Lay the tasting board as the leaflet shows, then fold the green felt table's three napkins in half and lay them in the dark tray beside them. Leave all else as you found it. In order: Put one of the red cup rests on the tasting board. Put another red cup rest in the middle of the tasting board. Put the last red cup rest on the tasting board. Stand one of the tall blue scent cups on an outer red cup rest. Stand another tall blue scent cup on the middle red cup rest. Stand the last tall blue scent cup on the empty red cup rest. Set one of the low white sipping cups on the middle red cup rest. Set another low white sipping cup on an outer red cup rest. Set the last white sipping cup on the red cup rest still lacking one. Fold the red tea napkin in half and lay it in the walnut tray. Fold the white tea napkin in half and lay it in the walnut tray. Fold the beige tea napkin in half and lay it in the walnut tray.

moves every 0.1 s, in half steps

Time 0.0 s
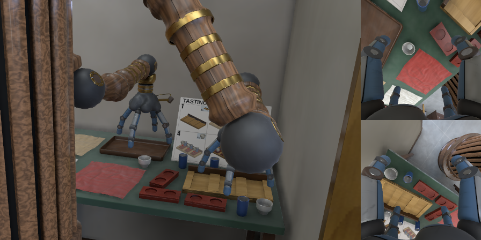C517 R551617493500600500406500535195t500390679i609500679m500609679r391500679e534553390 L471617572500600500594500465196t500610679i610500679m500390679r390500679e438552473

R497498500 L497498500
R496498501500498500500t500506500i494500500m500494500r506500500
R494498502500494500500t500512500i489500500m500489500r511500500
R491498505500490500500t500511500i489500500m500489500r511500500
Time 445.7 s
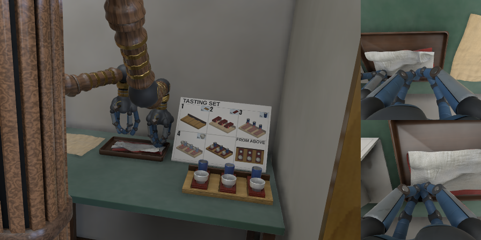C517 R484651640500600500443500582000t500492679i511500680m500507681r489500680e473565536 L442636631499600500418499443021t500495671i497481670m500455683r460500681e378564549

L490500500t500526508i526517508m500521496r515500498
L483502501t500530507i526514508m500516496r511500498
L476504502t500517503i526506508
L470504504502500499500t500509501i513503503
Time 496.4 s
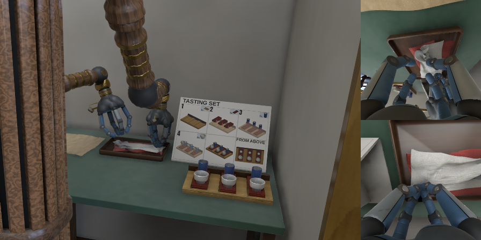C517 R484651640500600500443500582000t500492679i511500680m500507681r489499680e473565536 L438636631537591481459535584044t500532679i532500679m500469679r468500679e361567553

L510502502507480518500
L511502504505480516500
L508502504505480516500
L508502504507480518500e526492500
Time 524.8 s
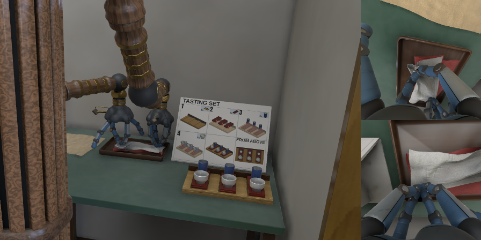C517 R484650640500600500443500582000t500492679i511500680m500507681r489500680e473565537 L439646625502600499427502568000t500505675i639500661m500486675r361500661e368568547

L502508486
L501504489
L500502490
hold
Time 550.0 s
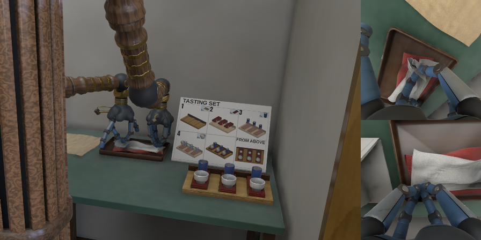C517 R484650640500600500443500582000t500492679i511500680m500507681r489500680e473565536 L438647635500600500412499547000t500505675i639500661m500486674r361500661e373563554

L496494508
L495496504
L495498504
hold
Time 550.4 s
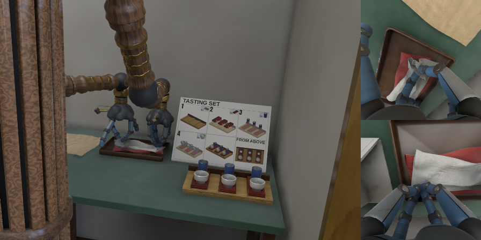C517 R484650640500600500443500582000t500492679i511500680m500507681r489500680e473565536 L438647636500600500411499547000t500505675i639500661m500486674r361500661e373562555

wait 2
L499498496
L499498493
L500500490
L500502487
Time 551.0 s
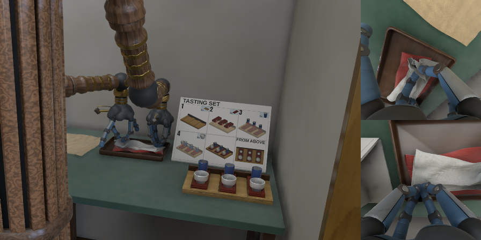C517 R484650640500600500443500582000t500492679i511500680m500507681r489500680e473565536 L438647636500600500411499547000t500505675i639500661m500486674r361500661e373562554

L502502486
L500502484
L500504484499502498500
L502506486
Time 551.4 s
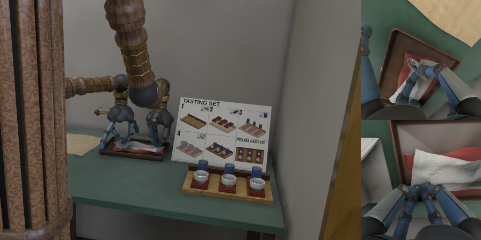C517 R484650640500600500443500582000t500492679i511500680m500507681r489500680e473565536 L439648633500600500412500547000t500505675i639500661m500486674r361500661e372564552

L501506489
L500506490
L499504493
L498504494
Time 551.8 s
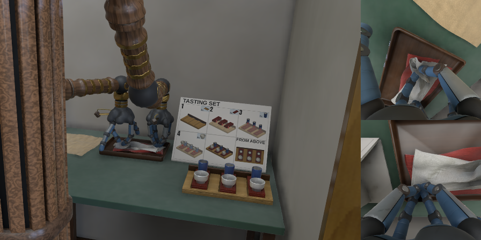C517 R484650640500600500443500582000t500492679i511500680m500507681r489500680e473565536 L439649631500600500412500547000t500505675i639500661m500486674r361500661e372564552

hold
hold
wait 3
L499500498
L499502498
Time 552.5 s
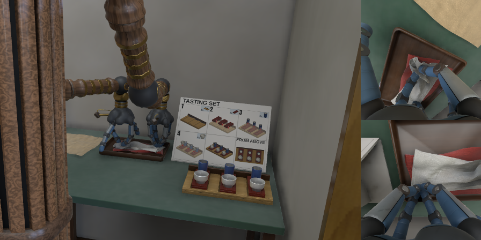C517 R484650640500600500443500582000t500492679i511500680m500507681r489500680e473565536 L439650631500600500412500547000t500505675i639500661m500486674r361500661e372564551

L499504498
hold
L497502497
L497502497
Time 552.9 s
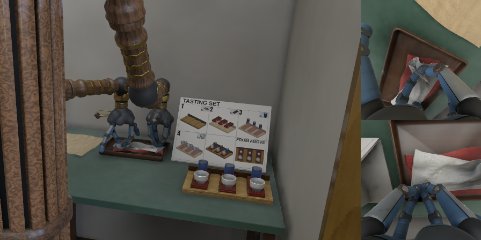C517 R484650640500600500443500582000t500492679i511500680m500507681r489500680e473565536 L439651631500600500412500547000t500505675i639500661m500486674r361500661e373564552

L499504498
L499504498
hold
L497502500
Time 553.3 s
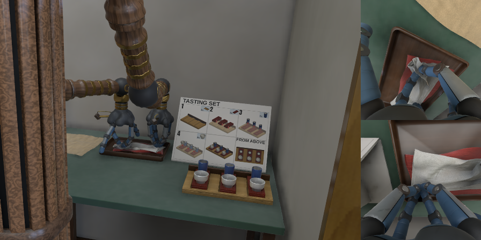C517 R484650640500600500443500582000t500492679i511500680m500507681r489500680e473565536 L439652631500600500412500547000t500505675i639500661m500486674r361500661e373564552

hold
Lm500512493
L497498497
hold
Lm500512494
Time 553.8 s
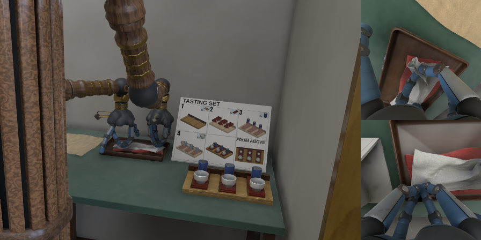C517 R484650640500600500443500582000t500492679i511500680m500507681r489500680e473565536 L439652631500600500412500547000t500505675i639500661m500485674r361500661e373564552

Lt500509500
hold
Lt500510500m500512494
Lt500511500m500511493
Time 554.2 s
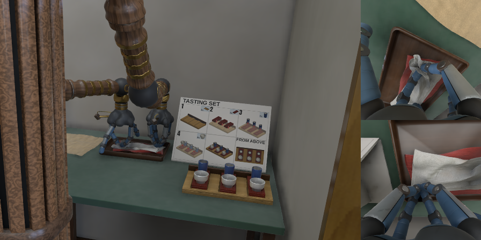C517 R484650640500600500443500582000t500492679i511500680m500507681r489500680e473565536 L439652631500600500412500547000t500514675i639500661m500494670r361500661e373564552

Lt500513501m500511493
Lt500515503m500511493
Lt500516504m500510494
hold
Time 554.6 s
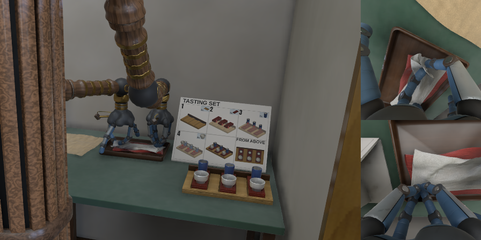C517 R484650640500600500443500582000t500492679i511500680m500507681r489500680e473565536 L439652631500600500412500547004t500530677i639500661m500506663r361500661e373564552

hold
Lt500500499
Lt500497497
L499500498502498499500t500498497
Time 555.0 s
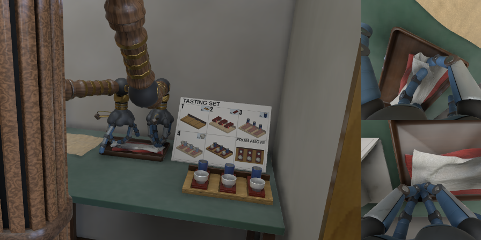C517 R484650640500600500443500582000t500492679i511500680m500507681r489500680e473565536 L439652631500600500412500547004t500534677i639500661m500510661r361500661e373564552

Lt500498498
L497498497500500500500t500498497
hold
Lt500498497
Lt500497497
L497496500t500497497
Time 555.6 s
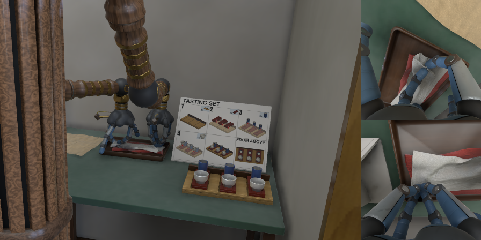C517 R484650640500600500443500582000t500492679i511500680m500507681r489500680e473565536 L439652631500600500412500547000t500529671i639500661m500510661r361500661e373564551

L497494500
L496490501t500498498
L494484502
L495480504
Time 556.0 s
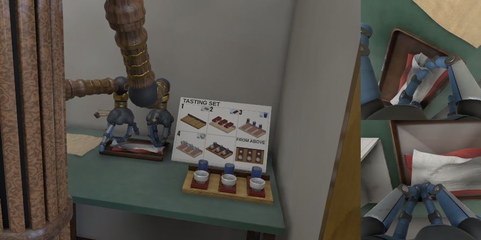C517 R484650640500600500443500582000t500492679i511500680m500507681r489500680e473565536 L439650631500600500412500547000t500528669i639500661m500510661r361500661e372564551

L494476505
L491476505
L493478503
L494482502498502501500
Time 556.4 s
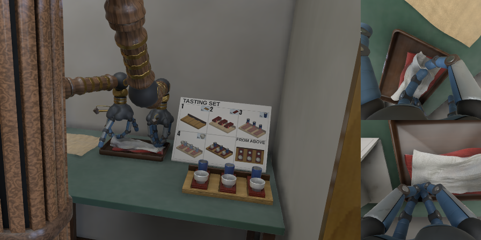C517 R484650640500600500443500582000t500492679i511500680m500507681r489500680e473565536 L438645633500600500412500547000t500528669i639500661m500510661r361500661e371564552

L497486503
L497492500
hold
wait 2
L497498500t500494499m500495506
